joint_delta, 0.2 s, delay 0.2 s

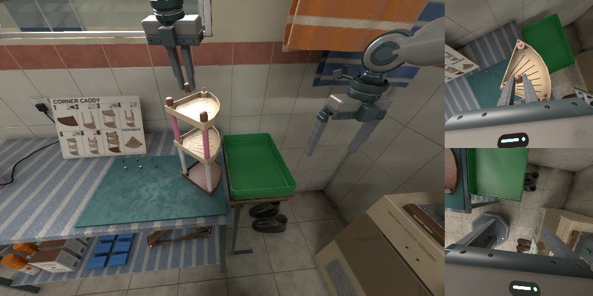R joints -22 131 25 119 123 -71 40, 476 -370 266, 0 0 -100, 0 -100 0, 128. L joints 128 19 -103 82 116 -87 45, 647 54 414, 21 -7 -97, -27 -96 1, 20. Torso joints 668. Base. Camera 140 -9 582, 76 -7 -64, -9 -100 0

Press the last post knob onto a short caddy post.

R501500500501501500500500 L445379490256481485383480 B500500500
